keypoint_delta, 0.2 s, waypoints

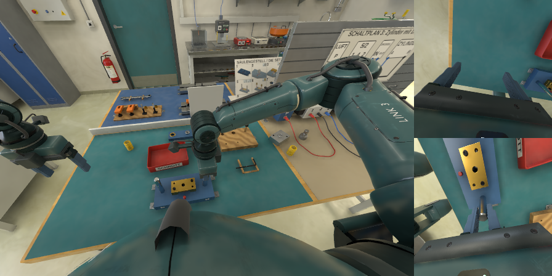R -6 416 245, 0 100 1, -18 -1 98, 19. L -429 369 230, 0 100 0, 98 0 17, 95. Base. Head -10 45. Camera 519, 0 71 71, 100 0 0

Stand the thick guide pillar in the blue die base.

R500508500497500518503501482 L500500500501499500501500501 B500500500
